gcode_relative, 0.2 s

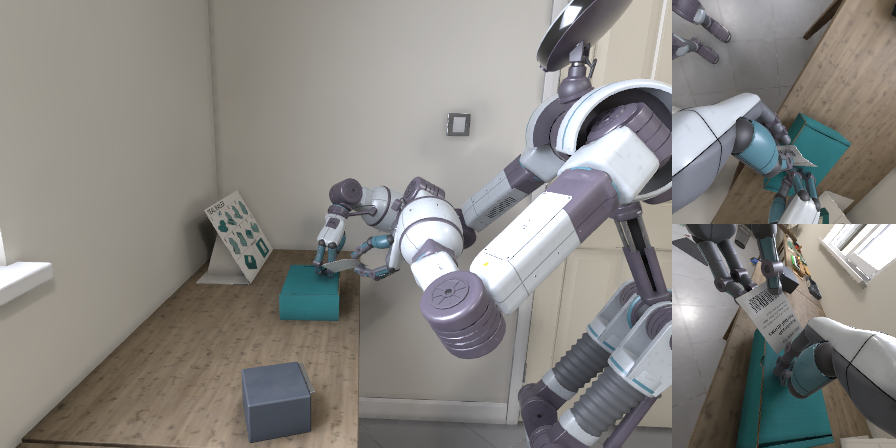R 720 -56 872, 13 3 -99, 16 99 5, 0, tips 18 55 148, 33 59 153, 5 65 154. L 612 27 937, 89 -23 -39, 35 -18 92, 17, tips 22 -40 153, 30 -77 154, 6 -76 154. Base. Camera 424 1212 1333, 20 -95 -24, -98 -21 1

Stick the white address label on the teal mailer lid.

T1 G91 G1 X7.7 Y-3.6 Z10.4 A0.0 B0.0 C0.0 S4.9
T1 M100 (thumb) -1.2 -14.2 3.0
T1 M100 (index) 0.8 7.2 2.6
T1 M100 (middle) -0.2 1.6 1.1
T2 G91 G1 X0.0 Y0.0 Z0.0 A0.0 B0.0 C0.0 S16.4
